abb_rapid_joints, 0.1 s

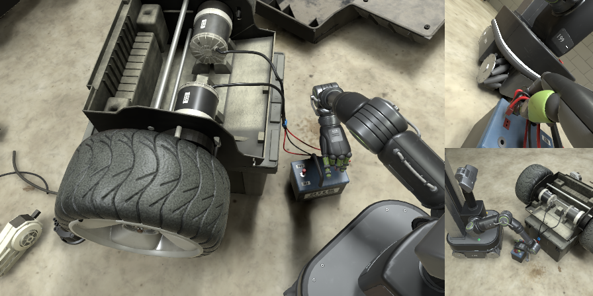R joints 117 -7 -25 82 -145 99 -2, 357 -186 143, -26 14 -95, -81 50 30, 0, tips 17 54 110, 19 67 113, 6 50 62, -12 48 56, -37 111 80. Torso joints 26. Camera 172 295 1119, 42 -23 -88, -63 -77 -10
MoveAbsJ [116.8,-7.4,-25.4,81.5,-145.4,99.3,-1.7], vmax, fine, tool0;
g_MoveTo 0.0;
Set_thumb [16.9,53.6,109.9];
Set_index [18.6,66.6,112.8];
Set_middle [6.2,49.9,62.1];
Set_ring [-11.7,47.8,56.4];
Set_little [-37.2,110.9,79.9];
Set_torso [26.1];

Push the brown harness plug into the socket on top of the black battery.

MoveAbsJ [116.6,-7.4,-25.4,81.2,-145.4,99.5,-1.4], vmax, fine, tool0;
Set_thumb [16.9,56.3,108.6];
Set_index [18.8,64.5,112.5];
Set_middle [6.4,49.9,62.6];
Set_ring [-11.7,47.8,56.5];
Set_little [-37.3,111.7,79.3];
